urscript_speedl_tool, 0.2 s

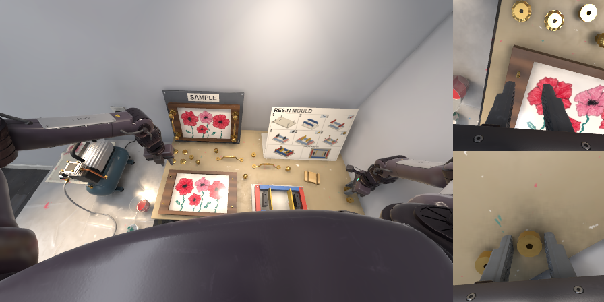R 628 772 234, 0 100 0, 54 0 84, 35. L -284 646 325, 0 100 -1, 99 0 13, 30. Base. Camera 791, 0 86 52, 100 0 0

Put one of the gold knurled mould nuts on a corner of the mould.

speedl(in_tool([0.001, 0.002, -0.002, -0.03, 0.03, 0.00]), a=5) # right
rq_move(255) # right
speedl(in_tool([0.000, 0.000, 0.000, 0.00, 0.00, 0.00]), a=5) # left
rq_move(186) # left
set_base([0.000, 0.000, 0.00])
